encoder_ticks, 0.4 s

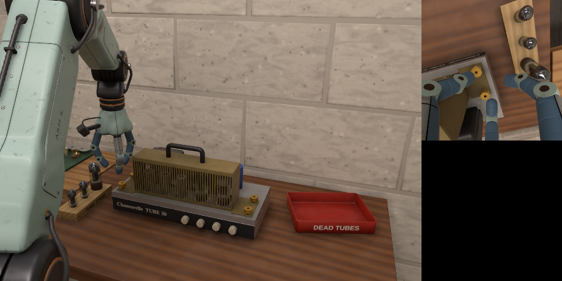R joints -23 26 87 -1 59 -22, 486 221 1004, 0 4 -100, 70 72 3, 45, tips 0 -36 147, 24 14 147, -24 14 147. Torso joints 264. Base. Camera -232 -325 1408, 87 34 -37, 37 -93 0
1782,2344,3036,2032,2715,1798,45,0,-36,147,24,14,147,-24,14,147,264,0,0,2048

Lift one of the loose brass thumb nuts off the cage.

1794,2323,3099,2007,2676,1859,14,0,-18,143,5,2,140,-5,2,140,264,0,0,2048
